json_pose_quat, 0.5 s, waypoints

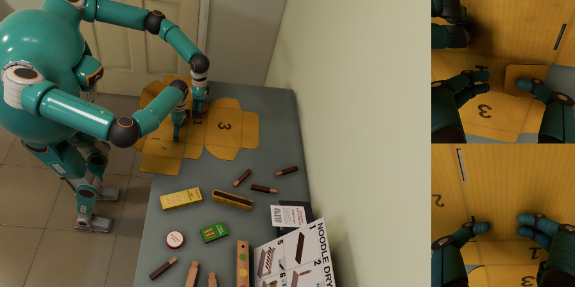R 477 -72 852, 0 1 -100, 1 100 1, 41, tips 0 -29 130, 12 29 130, -12 29 131. L 551 32 869, 3 -13 -99, 2 99 -13, 39, tips 0 28 129, 12 -28 130, -12 -28 131. Base. Camera 556 -1010 1956, 5 63 -77, 99 3 10
{"right": {"position": [0.477, -0.072, 0.852], "rotation": [0.002, 0.005, 1.000, 0.003], "gripper": 0.041, "thumb": [0.000, -0.029, 0.130], "index": [0.012, 0.029, 0.130], "middle": [-0.012, 0.029, 0.131]}, "left": {"position": [0.551, 0.032, 0.869], "rotation": [0.016, 0.009, 0.998, -0.067], "gripper": 0.039, "thumb": [0.000, 0.028, 0.129], "index": [0.012, -0.028, 0.130], "middle": [-0.012, -0.028, 0.131]}, "base": [0.000, 0.000, 0.000]}

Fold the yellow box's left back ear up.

{"right": {"position": [0.474, -0.072, 0.837], "rotation": [-0.003, 0.002, 1.000, -0.003], "gripper": 0.051, "thumb": [0.000, -0.031, 0.131], "index": [0.012, 0.038, 0.135], "middle": [-0.012, 0.035, 0.135]}, "left": {"position": [0.554, 0.081, 0.908], "rotation": [0.017, 0.009, 0.998, -0.067], "index": [0.012, -0.028, 0.131]}}
